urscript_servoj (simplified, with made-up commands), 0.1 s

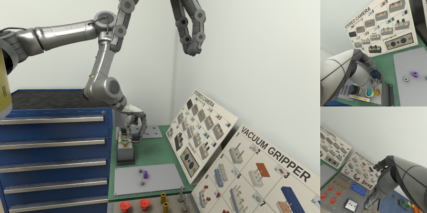R joints 81 84 -39 98 -93 93 -146, 570 -337 498, 0 0 -100, 100 0 0, 104, tips 9 -10 133, 25 112 135, 7 113 135, -11 113 131. L joints 103 37 -121 127 52 -75 149, 571 77 126, 1 -1 -100, -89 -46 0, 24, tips 15 -30 134, 25 -70 136, 7 -70 135, -11 -46 60. Torso joints 792. Base. Camera 516 -672 509, 19 93 -32, 98 -19 4
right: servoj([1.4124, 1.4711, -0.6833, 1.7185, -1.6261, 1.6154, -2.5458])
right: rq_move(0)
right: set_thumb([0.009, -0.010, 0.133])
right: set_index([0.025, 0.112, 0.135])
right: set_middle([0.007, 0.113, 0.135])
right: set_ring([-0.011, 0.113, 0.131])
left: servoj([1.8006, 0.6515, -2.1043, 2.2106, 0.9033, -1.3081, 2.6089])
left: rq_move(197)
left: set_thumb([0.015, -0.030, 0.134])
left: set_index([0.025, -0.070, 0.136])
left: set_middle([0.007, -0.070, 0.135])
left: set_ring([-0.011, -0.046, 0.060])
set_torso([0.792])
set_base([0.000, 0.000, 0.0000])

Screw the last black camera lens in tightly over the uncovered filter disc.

right: servoj([1.4127, 1.4702, -0.6838, 1.7186, -1.6274, 1.6155, -2.5452])
left: servoj([1.8226, 0.6926, -2.0947, 2.2970, 0.9879, -1.3873, 2.7106])
left: rq_move(233)
left: set_thumb([0.017, -0.049, 0.128])
left: set_index([0.024, -0.059, 0.133])
left: set_middle([0.006, -0.059, 0.131])
set_base([0.000, 0.000, -0.0006])
